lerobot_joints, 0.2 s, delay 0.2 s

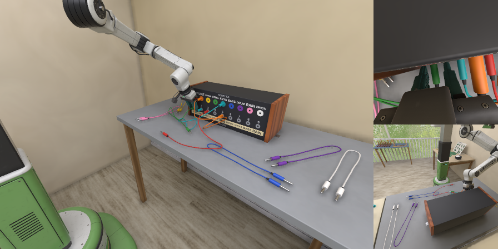R joints -31 74 119 105 -35 -65 -93, 770 -143 916, 48 -4 -88, -6 -100 1, 30. Torso joints 600. Base. Camera 4 -770 1289, 67 60 -45, 66 -75 -3
{"j1.pos": -30.5, "j2.pos": 74.4, "j3.pos": 119.0, "j4.pos": 104.8, "j5.pos": -34.6, "j6.pos": -65.0, "j7.pos": -92.8, "grip.pos": 32, "t1.pos": 600.4, "forward.pos": 0.0, "left.pos": 0.0, "turn_left.pos": 0.0}

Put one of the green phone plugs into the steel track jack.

{"j1.pos": -29.1, "j2.pos": 79.1, "j3.pos": 121.1, "j4.pos": 108.7, "j5.pos": -36.3, "j6.pos": -66.6, "j7.pos": -99.8, "grip.pos": 32, "t1.pos": 600.7, "forward.pos": 0.2, "left.pos": -0.1, "turn_left.pos": 0.0}
